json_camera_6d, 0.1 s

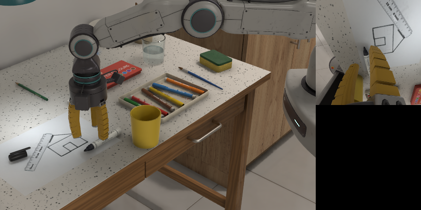R -164 67 1302, 0 86 52, -79 -31 53, 53. Camera 778, 1 -86 -52
{"arm": {"position": [-0.164, 0.067, 1.302], "rotation": [-0.613, 0.411, -0.675, -0.790, -0.315, 0.526], "gripper": 0.053}}

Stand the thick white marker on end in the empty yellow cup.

{"arm": {"position": [-0.167, 0.073, 1.307], "rotation": [-0.596, 0.415, -0.688, -0.803, -0.310, 0.509], "gripper": 0.052}}
